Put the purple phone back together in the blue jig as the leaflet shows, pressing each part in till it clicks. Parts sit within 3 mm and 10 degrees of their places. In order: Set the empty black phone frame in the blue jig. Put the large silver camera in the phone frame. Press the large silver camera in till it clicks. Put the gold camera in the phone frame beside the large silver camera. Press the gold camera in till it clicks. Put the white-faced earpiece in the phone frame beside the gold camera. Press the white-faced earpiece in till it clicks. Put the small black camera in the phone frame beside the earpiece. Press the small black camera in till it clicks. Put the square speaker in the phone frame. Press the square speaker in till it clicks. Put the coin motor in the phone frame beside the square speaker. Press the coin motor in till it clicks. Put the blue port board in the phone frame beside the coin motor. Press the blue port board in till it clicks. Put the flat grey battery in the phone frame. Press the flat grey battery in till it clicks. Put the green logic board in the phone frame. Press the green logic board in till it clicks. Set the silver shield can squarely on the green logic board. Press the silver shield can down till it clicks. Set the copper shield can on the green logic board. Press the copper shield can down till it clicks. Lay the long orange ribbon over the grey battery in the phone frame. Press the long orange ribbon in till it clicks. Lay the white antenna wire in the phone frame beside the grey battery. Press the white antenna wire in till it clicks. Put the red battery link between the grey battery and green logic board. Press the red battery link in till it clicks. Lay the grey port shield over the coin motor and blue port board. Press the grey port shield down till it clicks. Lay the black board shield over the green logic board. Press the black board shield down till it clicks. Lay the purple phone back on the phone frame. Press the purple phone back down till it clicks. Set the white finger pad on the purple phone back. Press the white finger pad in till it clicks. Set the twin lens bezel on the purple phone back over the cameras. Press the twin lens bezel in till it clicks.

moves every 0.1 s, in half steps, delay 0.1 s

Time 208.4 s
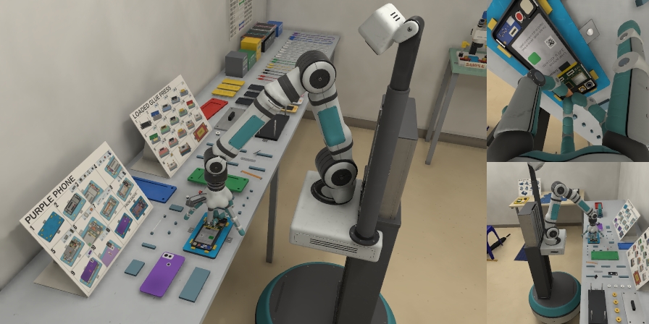C535 R482754517500600500537500593012t500487632i602467638m508512632r492511633l393465635e555621526

hold
R502498504i501500499
hold
hold
Ri499500500
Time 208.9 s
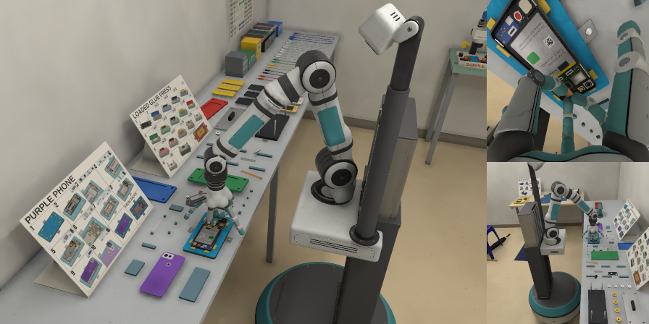C535 R482754518500600500537500593012t500487632i602467638m508512632r492511633l393465635e555621527

hold
R501500501
R501508501
R501516501
R503518500
R503514500
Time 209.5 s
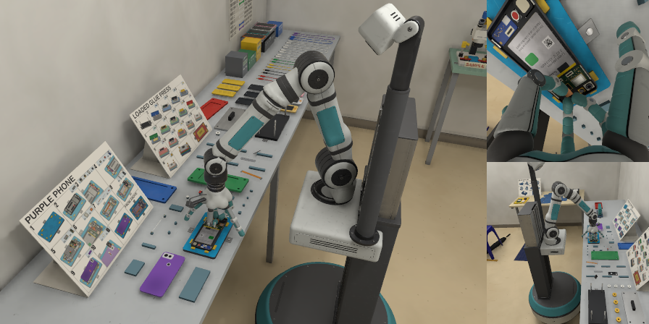C535 R482756518500600500537500593012t500487632i601467638m508512632r492511633l393465635e554621526

R501506501500500500500
hold
hold
Rm499499499r501499499
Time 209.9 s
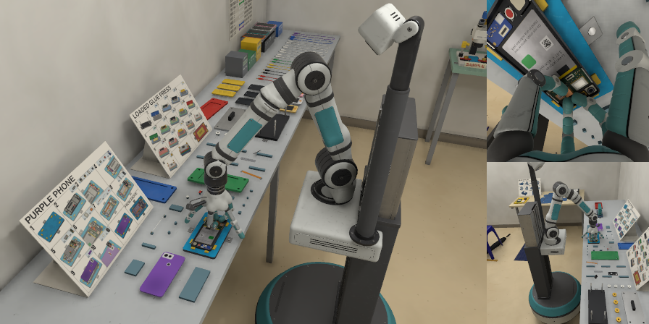C535 R482758518500600500537500593012t500487632i601467638m508512632r492511633l393465635e552622526

Rt500501500m500499500r501500500
Rt500499500m500501500r500501500
Rm501501500
Rt500498500r499501500
Rt500496500i505498497m503503500r497503500l497499498
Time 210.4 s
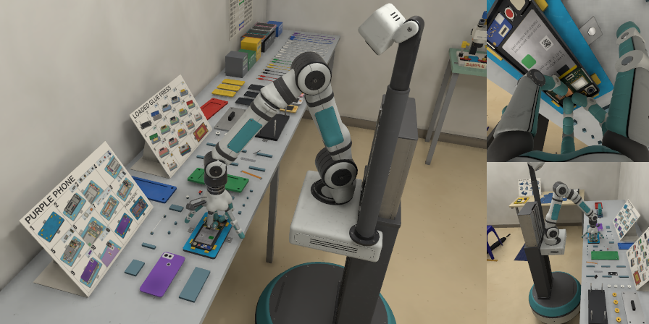C535 R482758518500600500537500593013t500486632i601467638m509512632r492512633l393465635e552622526

Rt500493500i508498495m504505500r496505500l496499496
Ri508497494m503504500l496499496
Ri506498495
Rt500499500i504499496l498499498
